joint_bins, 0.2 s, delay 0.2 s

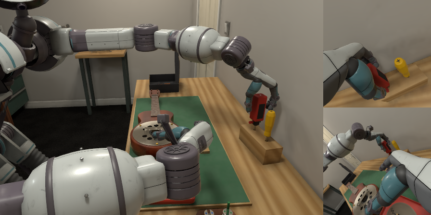R joints 82 71 -58 95 151 -56 -4, 676 -284 230, -40 85 -34, 91 42 0, 80, tips 21 -11 152, 21 126 154, 9 54 93. L joints 120 9 -93 54 61 -68 63, 1012 -31 178, 0 -1 -100, -98 -20 0, 68, tips 21 -13 153, 30 -102 155, 6 -102 155. Torso joints 424. Base. Camera 641 -881 585, -2 90 -43, 100 1 -2

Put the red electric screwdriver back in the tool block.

128 128 128 128 128 128 129 171 128 128 128 128 128 128 128 128 128 138 132 127 134 136 122 128 147 128 128 128 128 128 128 128 128 128 127 128 128 128
